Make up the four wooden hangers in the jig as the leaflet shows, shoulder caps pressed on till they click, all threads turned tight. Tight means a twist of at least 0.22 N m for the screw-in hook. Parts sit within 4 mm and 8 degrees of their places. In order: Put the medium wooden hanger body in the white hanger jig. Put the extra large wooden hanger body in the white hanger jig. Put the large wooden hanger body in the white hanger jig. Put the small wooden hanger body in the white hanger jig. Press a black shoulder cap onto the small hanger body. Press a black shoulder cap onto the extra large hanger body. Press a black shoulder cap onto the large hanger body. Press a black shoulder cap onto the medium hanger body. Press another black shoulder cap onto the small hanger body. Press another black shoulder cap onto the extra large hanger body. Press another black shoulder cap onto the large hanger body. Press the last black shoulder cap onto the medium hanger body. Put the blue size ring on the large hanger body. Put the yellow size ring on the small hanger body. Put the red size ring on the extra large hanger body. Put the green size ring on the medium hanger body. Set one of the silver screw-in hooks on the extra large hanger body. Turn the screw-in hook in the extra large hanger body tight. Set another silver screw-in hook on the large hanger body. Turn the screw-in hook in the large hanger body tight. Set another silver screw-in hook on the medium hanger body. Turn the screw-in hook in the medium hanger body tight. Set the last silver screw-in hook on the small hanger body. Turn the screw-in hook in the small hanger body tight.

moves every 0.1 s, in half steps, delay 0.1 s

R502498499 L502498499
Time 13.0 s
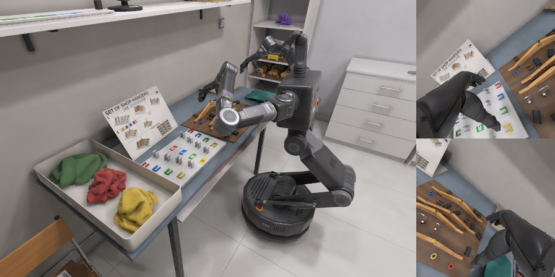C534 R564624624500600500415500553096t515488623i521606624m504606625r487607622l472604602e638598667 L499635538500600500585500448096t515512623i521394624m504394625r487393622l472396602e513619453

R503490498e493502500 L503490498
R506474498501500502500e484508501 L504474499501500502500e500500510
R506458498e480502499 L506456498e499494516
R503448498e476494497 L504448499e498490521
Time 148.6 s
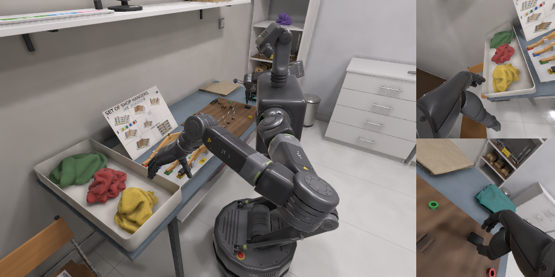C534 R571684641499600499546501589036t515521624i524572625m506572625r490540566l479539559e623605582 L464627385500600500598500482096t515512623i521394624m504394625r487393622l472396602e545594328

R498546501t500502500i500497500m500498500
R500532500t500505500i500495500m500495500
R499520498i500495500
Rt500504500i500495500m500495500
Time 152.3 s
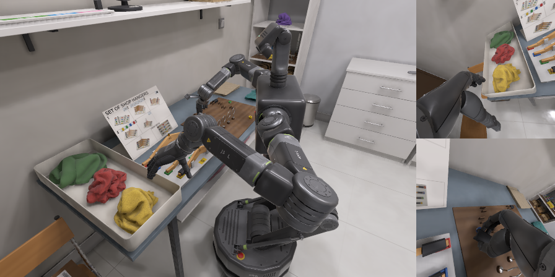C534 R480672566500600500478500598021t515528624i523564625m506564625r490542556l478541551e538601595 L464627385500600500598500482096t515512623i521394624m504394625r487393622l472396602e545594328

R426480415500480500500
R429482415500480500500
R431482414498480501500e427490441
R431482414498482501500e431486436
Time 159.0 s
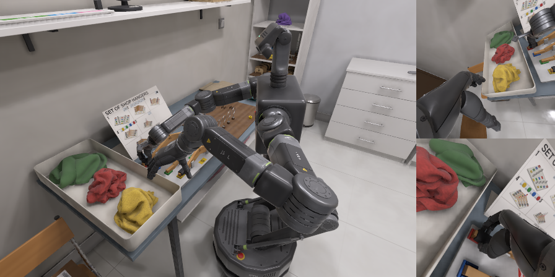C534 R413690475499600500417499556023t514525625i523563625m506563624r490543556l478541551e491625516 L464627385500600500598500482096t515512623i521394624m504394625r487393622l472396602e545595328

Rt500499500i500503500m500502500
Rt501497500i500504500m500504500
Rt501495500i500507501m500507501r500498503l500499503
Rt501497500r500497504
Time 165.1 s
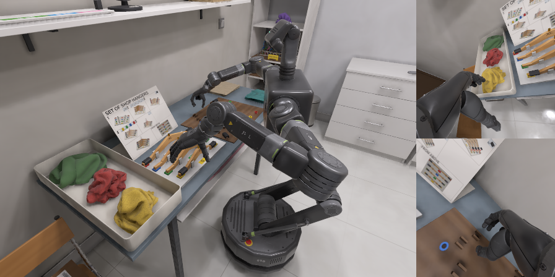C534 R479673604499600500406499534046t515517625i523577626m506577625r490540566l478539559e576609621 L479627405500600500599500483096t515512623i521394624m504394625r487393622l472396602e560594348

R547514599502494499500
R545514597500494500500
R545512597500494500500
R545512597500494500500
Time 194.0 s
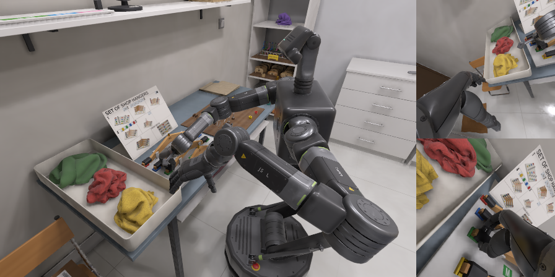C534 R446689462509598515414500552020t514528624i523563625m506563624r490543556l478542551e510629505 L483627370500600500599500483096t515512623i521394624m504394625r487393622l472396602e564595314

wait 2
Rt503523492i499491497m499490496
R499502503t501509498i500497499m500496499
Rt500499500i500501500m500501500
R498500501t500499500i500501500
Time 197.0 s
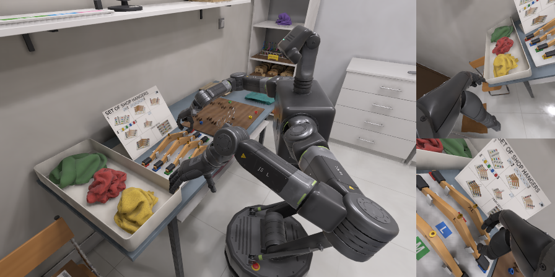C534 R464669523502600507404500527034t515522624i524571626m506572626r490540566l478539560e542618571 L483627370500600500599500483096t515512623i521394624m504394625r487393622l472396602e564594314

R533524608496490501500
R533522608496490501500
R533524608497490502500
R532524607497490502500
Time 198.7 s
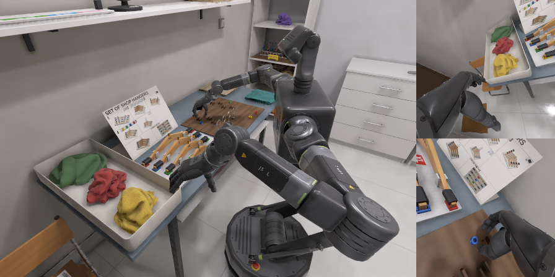C534 R482683583500600500400500507034t515522624i524571626m506572626r490540566l478539560e581613586 L483627370500600500599500483096t515512623i521394624m504394625r487393622l472396602e564595314

R499500496
R499500496
hold
hold
R502520499
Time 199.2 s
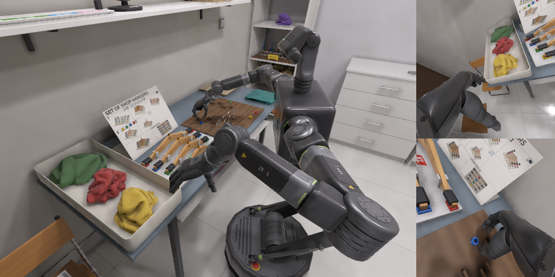C534 R482683583500600500400500507034t515522624i524571626m506572626r490540566l478539560e581613586 L483627370500600500599500483096t515512623i521394624m504394625r487393622l472396602e564595314

R503540501e492504498
R503550501
R500544500t500502500i500496500m500497500
R500532500t500505500i500494500m500494500
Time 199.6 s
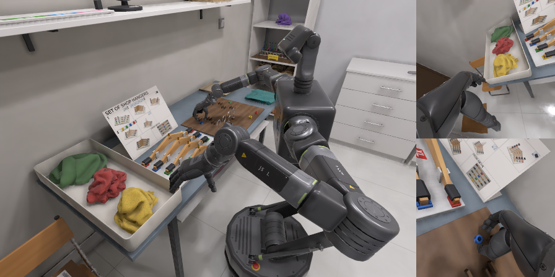C534 R483690583500600500400500507034t515522624i524571626m506572626r490540566l478539560e580614586 L483627370500600500599500483096t515512623i521394624m504394625r487393622l472396602e564594314

R500518500i500494500
Rt500504500i500494500m500494500
Rt500504500i500494500m500494500
Rt500504500i500494500m500494500
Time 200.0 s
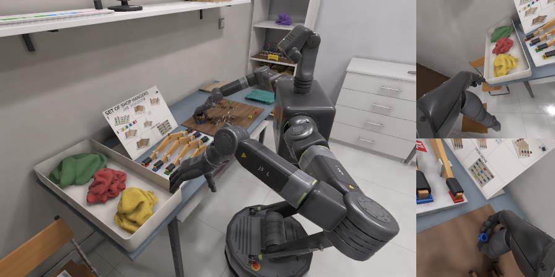C534 R483695583500600500400500507022t515527624i524563626m506564626r490540566l478539560e578615585 L483627370500600500599500483096t515512623i521394624m504394625r487393622l472396602e564594314

R500500500t500504500i500494500m500494500
Rt500499500i500493499m500499499
Rt500503499i499497499m500497499
Rt501512497i499496498m500495497r500500498l501500498
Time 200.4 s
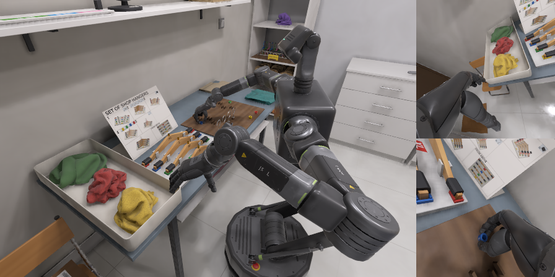C534 R483695583500600500400500507016t515528625i524558626m506560626r490540566l478539560e578615585 L483627370500600500599500483096t515512623i521394624m504394625r487393622l472396602e564594314

Rt502520494i498494497m500492496r500500497
Rt501516496i499495498m500493497l501501497
R500488500i499494498r500500497
R499468498m499492497r500500497l501500498
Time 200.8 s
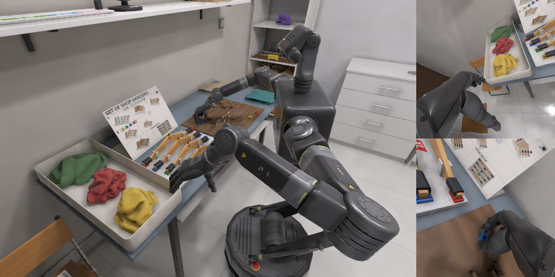C534 R483695583500600500400500507013t515530624i524557625m507560625r490540564l479539557e578616585 L483627370500600500599500483096t515512623i521394624m504394625r487393622l472396602e564594314

R493450483i499493498r500500497l500500498
R481444452t501515495m499491496r500500497l500500498
R472450424r500500497l500500498
R466458409t502516495l500501498
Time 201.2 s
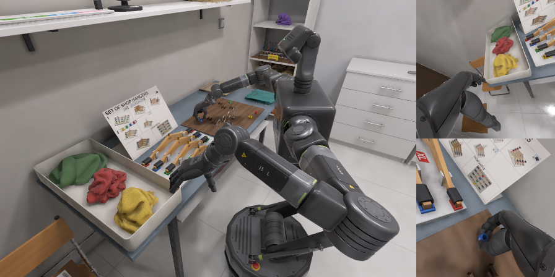C534 R481687579500600500400500507013t515531624i524557625m506560625r491540560l479540555e579614586 L483627370500600500599500483096t515512623i521394624m504394625r487393622l472396602e564594314

R463466404t502517495i498492497m500490496r500501498l500501498
R462470402t502519494i498491497l500501498e446504489
R461470401m500489495
R463470401m499489495r499501499l500501499
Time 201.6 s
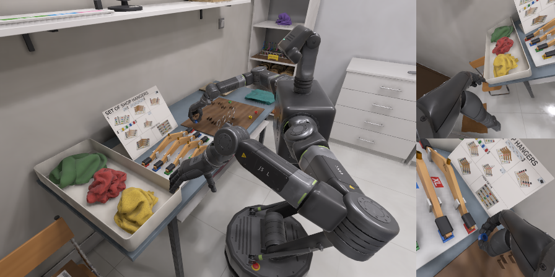C534 R474679559500600500400500507013t516531624i524557625m506560625r491541558l479541552e571615584 L483627370500600500599500483096t515512623i521394624m504394625r487393622l472396602e564594314

R465472400
R465472400
R463474401r500502499e423504466
R463472401
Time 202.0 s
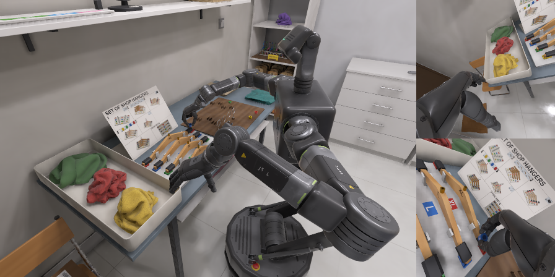C534 R466673538500600500400500507012t515531624i525557625m506559625r490541557l478542551e557617579 L483627370500600500599500483096t515512623i521394624m504394625r487393622l472396602e564594314

R463472401
R463472401
R468474408
R469476417e435492448
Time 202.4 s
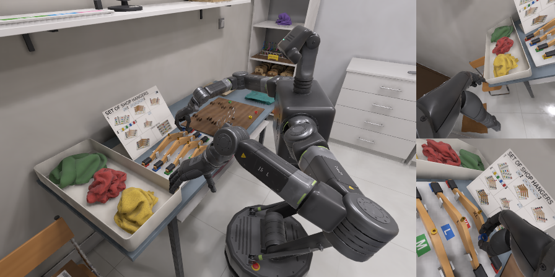C534 R458668517500600500400500507012t515531624i525557625m506559625r490543556l478542551e541618570 L483627370500600500599500483096t515512623i521394624m504394625r487393622l472396602e564595314

R477486435
R487500463
R496506483
R501504497
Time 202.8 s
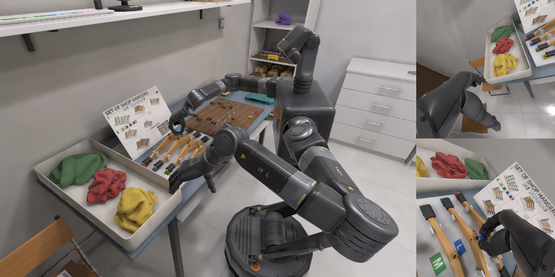C534 R453665503500600500400500507012t515531624i525557625m506559625r490543556l478542551e530617561 L483627369500600500599500483096t515512623i521394624m504394625r487393622l472396602e564595314

hold
hold
hold
hold
hold
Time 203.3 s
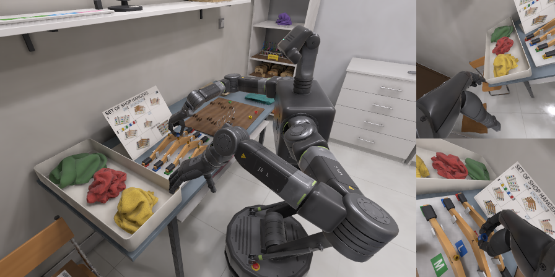C534 R453666503500600500400500507012t515531624i525557625m506559625r490543556l478542551e530618561 L483627370500600500599500483096t515512623i521394624m504394625r487393622l472396602e564595314

R502498503
hold
R502498503
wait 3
R501502502
R501506502499500503500
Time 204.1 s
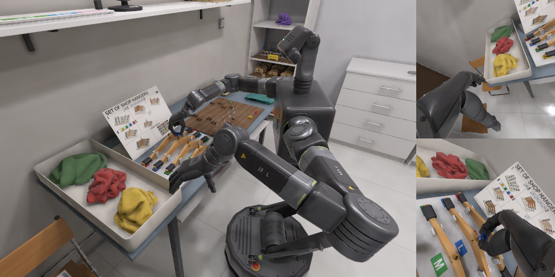C534 R453666503500600500400500507012t515531624i525557625m506559625r490543556l478542551e531618561 L483627370500600500599500483096t515512623i521394624m504394625r487393622l472396602e564595314

R500510500501500504500
R500510500501500504500
R500510500501500504500
R501510502
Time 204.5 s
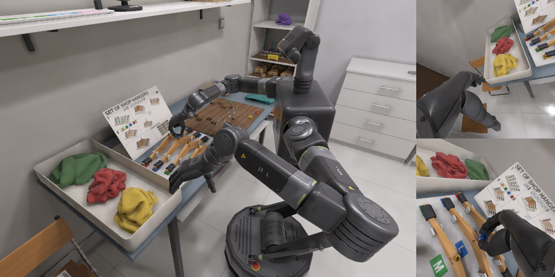C534 R453668503498600500400498507012t515531624i525557625m506559625r490543556l478542551e531619561 L483627370500600500599500483096t515512623i521394624m504394625r487393622l472396602e564595314

R502510503
R502508503
R501508502
R501508502
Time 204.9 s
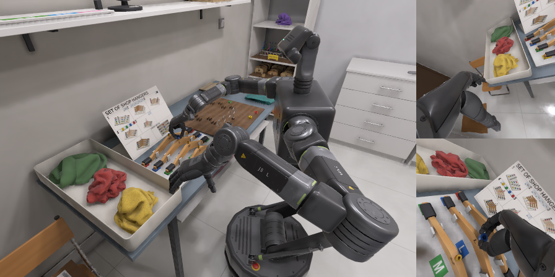C534 R453670503497600501400497507012t515531624i525557625m506559625r490543556l478542551e531620562 L483627370500600500599500483096t515512623i521394624m504394625r487393622l472396602e564595314

R501510502
R501508502
R501508502
R501506502
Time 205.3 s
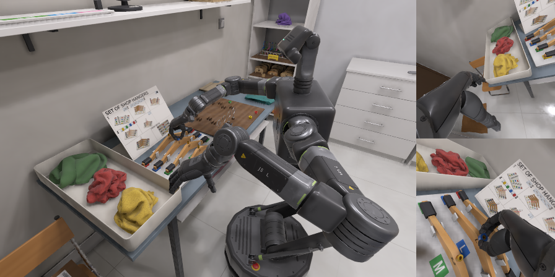C534 R453672503497600501400497507012t515531624i525557625m506559625r490543556l478542551e531621561 L483627370500600500599500483096t515512623i521394624m504394625r487393622l472396602e564595314

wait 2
R501500502t501518494i498492497m500490495
R501498502t501508498i499497499m500495498
Rt500499500i500501500m499500500
Ri500501500m499501500
Rt500499500i500502500m500502500
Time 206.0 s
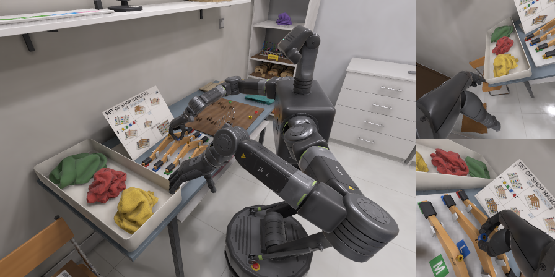C534 R453672503497600501400497507014t515529624i524557626m506560626r490543556l478542551e531621561 L483627370500600500599500483096t515512623i521394624m504394625r487393622l472396602e564595314

Rt500498500i500502500m500502500
Rt500496500i500504500m500504500
Rt500493500i500511500m500508500r500498503l501498502
Rt500495500r500498506l500499503
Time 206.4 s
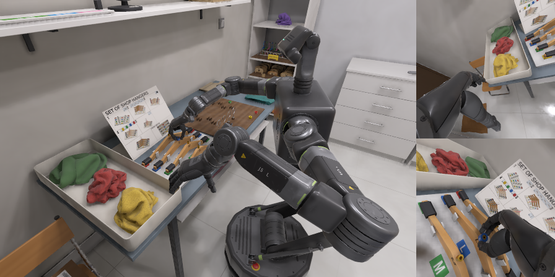C534 R453672503497600501400497507020t515527624i525560626m506563626r490543556l478542551e531622561 L483627370500600500599500483096t515512623i521394624m504394625r487393622l472396602e564595314

Rt500499500i499507500r500499504l500498506
Rt500502500i499501500m501501500r500500502l500499504
R502484503t500499500i499502500m501502500r500500502
R505466507t500499500l500500502
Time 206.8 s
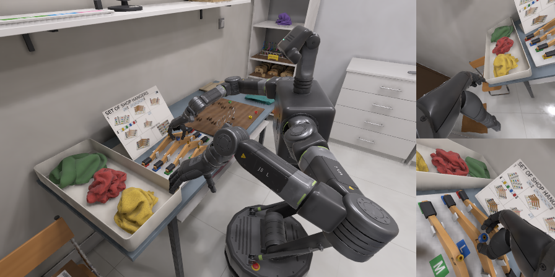C534 R453672503497600500400497507031t515523624i524570626m506569626r490541561l478540556e531622561 L483627370500600500599500483096t515512623i521394624m504394625r487393622l472396602e564595314

R520466532500504500500r500500502
R542482564500508500500r500500502e546482546
R556494588500510500500r500500502l501500501
R563496595499510498500r500500502l501500501
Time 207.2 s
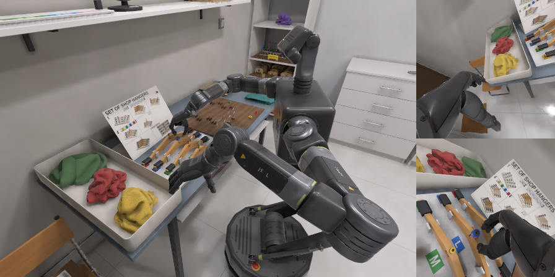C534 R457667509497600501401497509034t515523624i523572626m507571626r490541563l478540558e536619566 L483627369500600500599500483096t515512623i521394624m504394625r487393622l472396602e564595314

R565498594499510498500
R564498592499510498500r500499501
R564498589499510498500r500499501
R567498590502510499500
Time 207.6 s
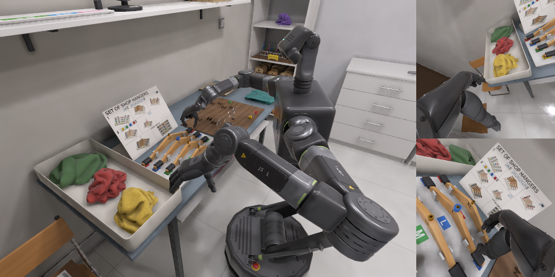C534 R470667528497600500401497517034t515522624i523572626m507571626r490541565l479540559e554616578 L483627370500600500599500483096t515512623i521394624m504394625r487393622l472396602e564595314

R570498588502510499500
R572498586499510498500
R574498583499510498500
R577498580499510498500
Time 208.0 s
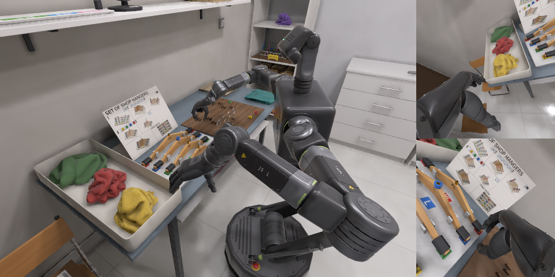C534 R485667547497600501403497524034t515522624i523572626m507571626r490540566l479540559e575612585 L483627370500600500599500483096t515512623i521394624m504394625r487393622l472396602e564595314

R581496578499510498500
R582496577501510497500
R584498573502510499500
R588498568500510500500e604464479
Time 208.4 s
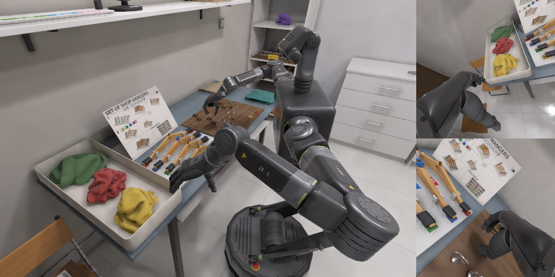C534 R502666563498600501405498531034t515522624i523572626m507571626r490540566l479540559e598605586 L483627370500600500599500483096t515512623i521394624m504394625r487393622l472396602e564595314

R592498566499510498500
R589498562499510498500
R593500560499510498500
R593498557499510498500
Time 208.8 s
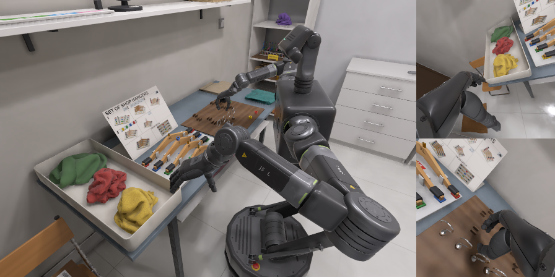C534 R521666577499600501407498538034t515522624i523572626m507571626r490540566l479540559e619597581 L483627370500600500599500483096t515512623i521394624m504394625r487393622l472396602e564594314

R595498553501510497500
R599498551501510497500
R599502548500510500500e567462442
R599508548500510500500e555466445
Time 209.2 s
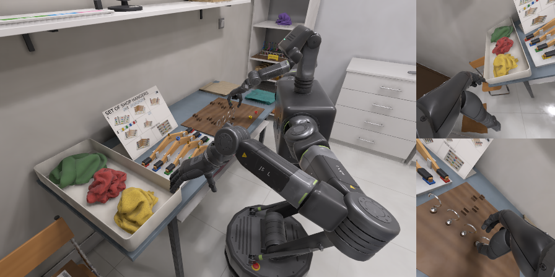C534 R541666589499600500410499544034t515522624i523572626m507571626r490540566l479540559e636588570 L483627370500600500599500483096t515512623i521394624m504394625r487393622l472396602e564594314

R595520546499510498500e543470453
R593534543499512498500
R574548534499510498500
R553560524501508497500
